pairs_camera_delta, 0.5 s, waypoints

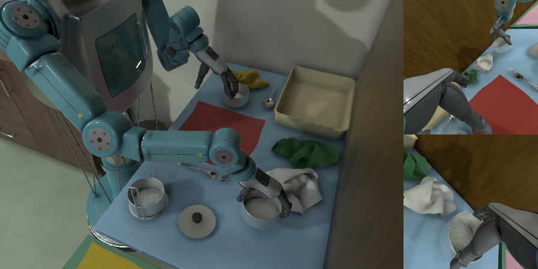R 158 183 814, 1 72 69, 94 23 -25, 96, tips 15 -12 123, 21 105 124, 4 103 125. L 40 -139 972, 0 72 70, -91 -29 30, 96, tips 15 12 123, 21 -106 124, 4 -106 125. Base. Camera 1582, 0 -72 -70

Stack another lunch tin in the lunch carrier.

R: position x=-57 y=-50 z=-38 rotation rx=+0.3 ry=-2.9 rz=-2.6 grip=-9 thumb thumb_x=+0 thumb_y=+17 thumb_z=+4 index index_x=-1 index_y=-9 index_z=+3 middle middle_x=+1 middle_y=-10 middle_z=+1 | L: position x=+0 y=+0 z=+0 | base forward=+0 left=+0 turn_left=+0.0
